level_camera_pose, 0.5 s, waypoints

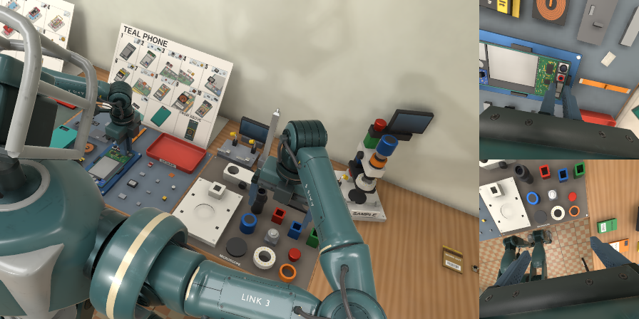R 170 622 475, 0 100 0, 92 0 -40, 110. L -242 861 847, 0 100 0, 40 0 91, 14. Base. Camera 1675, 10 71 70, 99 -14 0
R543656369500600500592500460110 L440715462500600500540500591014 B500500500

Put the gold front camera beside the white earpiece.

L445711456500600500540500591019
